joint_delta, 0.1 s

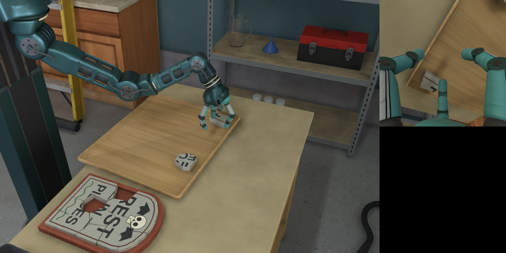R joints -26 53 65 -16 -81 -158, 638 234 92, 0 -1 -100, -100 -2 0, 71, tips 0 -43 153, 38 22 153, -37 22 152. Torso joints 597. Base. Camera 1062 -829 899, -36 72 -59, 90 44 -2

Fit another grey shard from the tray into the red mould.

R451523444547551442501t500500500i500500500m500501500 B500500500
